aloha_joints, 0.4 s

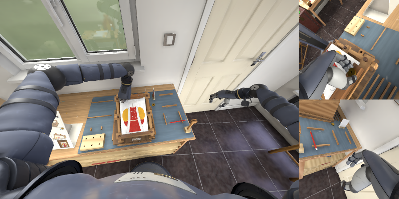R joints 53 58 -61 62 109 -59 -66, 582 -415 988, 0 0 -100, 59 81 0, 49, tips 15 15 124, 23 79 126, 6 79 125, -10 40 67, -21 39 60. L joints 86 33 -105 83 91 -90 -138, 548 227 1023, 41 10 -91, 90 -22 39, 18, tips 20 -30 124, 23 -65 125, 6 -61 124, -10 -43 56, -22 -42 51. Torso joints 855. Base. Head 6 52. Camera 124 8 1560, 61 6 -79, 11 -99 0
[1.502, 0.572, -1.835, 1.446, 1.581, -1.563, -2.400, 0.19, 0.020, -0.030, 0.124, 0.023, -0.065, 0.125, 0.006, -0.061, 0.124, -0.010, -0.043, 0.056, -0.022, -0.042, 0.051, 0.930, 1.009, -1.070, 1.084, 1.907, -1.024, -1.149, 0.51, 0.015, 0.015, 0.124, 0.023, 0.079, 0.126, 0.006, 0.079, 0.125, -0.010, 0.040, 0.067, -0.021, 0.039, 0.060, 0.855, 0.000, 0.000, 0.000, 0.105, 0.909]

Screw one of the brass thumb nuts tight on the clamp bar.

[1.490, 0.601, -1.801, 1.446, 1.614, -1.538, -2.334, 0.06, 0.020, -0.029, 0.124, 0.023, -0.065, 0.125, 0.006, -0.061, 0.124, -0.010, -0.043, 0.056, -0.021, -0.042, 0.051, 0.930, 1.011, -1.071, 1.089, 1.906, -1.023, -1.146, 0.51, 0.015, 0.015, 0.124, 0.023, 0.079, 0.126, 0.006, 0.079, 0.125, -0.010, 0.040, 0.067, -0.021, 0.039, 0.060, 0.855, 0.000, 0.000, 0.000, 0.105, 0.909]
